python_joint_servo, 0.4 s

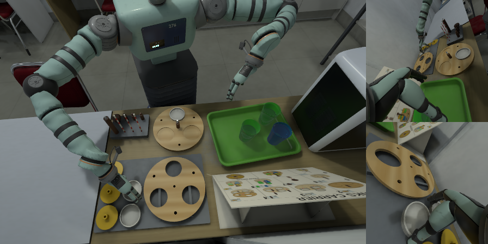R joints 77 71 -87 82 101 -30 7, 617 -321 41, 0 0 -100, 89 45 0, 81, tips 13 -10 103, 18 90 104, 3 90 105. L joints 53 82 -32 128 113 -71 17, 433 196 204, 0 0 -100, -49 87 0, 81, tips 13 10 103, 18 -89 104, 3 -89 105. Torso joints 177. Base. Camera 829 -149 756, -51 14 -85, 33 94 -4
right.servo_j([1.345, 1.241, -1.517, 1.423, 1.771, -0.521, 0.129])
right.gripper.move(0.081)
right.move_thumb(0.013, -0.010, 0.103)
right.move_index(0.018, 0.090, 0.104)
right.move_middle(0.003, 0.090, 0.105)
left.servo_j([0.923, 1.432, -0.550, 2.242, 1.973, -1.234, 0.294])
left.gripper.move(0.081)
left.move_thumb(0.013, 0.010, 0.103)
left.move_index(0.018, -0.089, 0.104)
left.move_middle(0.003, -0.089, 0.105)
torso.move(0.177)
base.move(0.000, 0.000, 0.000)

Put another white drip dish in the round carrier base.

right.servo_j([1.312, 1.213, -1.515, 1.393, 1.756, -0.490, 0.109])
right.gripper.move(0.079)
right.move_thumb(0.013, -0.006, 0.104)
right.move_index(0.018, 0.085, 0.105)
right.move_middle(0.003, 0.085, 0.105)
left.servo_j([0.922, 1.432, -0.550, 2.243, 1.972, -1.234, 0.294])
